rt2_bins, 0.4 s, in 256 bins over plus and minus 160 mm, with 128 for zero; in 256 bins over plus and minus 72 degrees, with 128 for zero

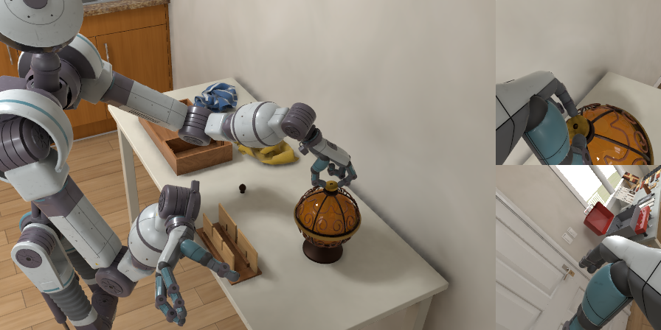R 490 -587 479, 69 -68 -25, -70 -72 0, 119, tips 21 -14 152, 30 130 154, 6 130 155. L 835 33 272, 0 -5 -100, -100 -9 0, 20, tips 24 -30 134, 26 -84 135, 9 -56 79. Base. Camera 558 -1369 1379, 1 80 -59, 100 1 2

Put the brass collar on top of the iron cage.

0 128 128 128 128 128 128 0 128 128 128 128 128 128 128 128 128 128 128 118 128 128 128 245 128 128 128 128 128 128 128 128 128 128 128 128
